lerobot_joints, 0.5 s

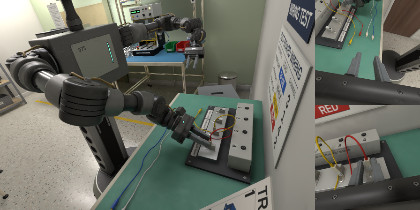R joints 86 10 -119 96 -34 -69 -30, 662 -48 865, 90 8 -43, 10 -100 1, 20. L joints 102 80 -106 110 -48 40 -130, 438 353 985, 8 -78 -62, -100 -10 0, 30. Torso joints 698. Base. Camera 799 -474 1309, -53 67 -52, 83 53 -15
{"right_j1.pos": 85.9, "right_j2.pos": 10.3, "right_j3.pos": -119.2, "right_j4.pos": 96.0, "right_j5.pos": -33.5, "right_j6.pos": -69.1, "right_j7.pos": -30.4, "right_grip.pos": 18, "left_j1.pos": 102.2, "left_j2.pos": 79.9, "left_j3.pos": -106.4, "left_j4.pos": 110.2, "left_j5.pos": -48.2, "left_j6.pos": 40.2, "left_j7.pos": -130.3, "left_grip.pos": 27, "t1.pos": 697.7, "forward.pos": 0.0, "left.pos": 0.0, "turn_left.pos": 0.0}

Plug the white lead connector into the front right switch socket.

{"right_j1.pos": 84.2, "right_j2.pos": 12.1, "right_j3.pos": -114.1, "right_j4.pos": 99.1, "right_j5.pos": -39.6, "right_j6.pos": -71.3, "right_j7.pos": -29.5, "right_grip.pos": 20, "left_j1.pos": 102.3, "left_j2.pos": 79.9, "left_j3.pos": -106.3, "left_j4.pos": 110.4, "left_j5.pos": -48.2, "left_j6.pos": 40.1, "left_j7.pos": -130.2, "left_grip.pos": 27, "t1.pos": 698.0, "forward.pos": 0.0, "left.pos": 0.0, "turn_left.pos": 0.0}
